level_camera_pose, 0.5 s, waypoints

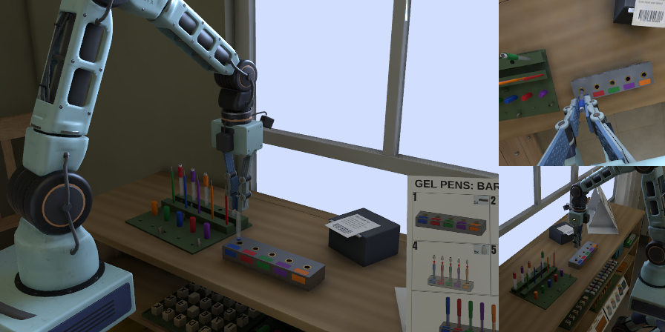R -29 504 1157, 0 100 0, 79 0 -61, 12. Camera 644, 0 34 94, 100 1 0
R493626539500600500579500439012

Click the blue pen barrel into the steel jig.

R493630539500600500579500439000
